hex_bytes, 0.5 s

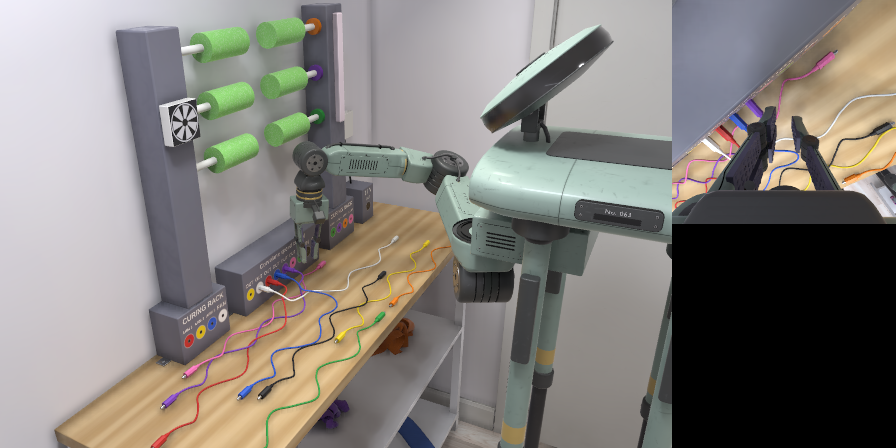R -91 659 1338, -7 100 2, 93 6 36, 19. Base. Camera 753, -1 40 92, 100 3 0

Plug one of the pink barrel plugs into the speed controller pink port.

96193C80B82A85BC78D6A800800800
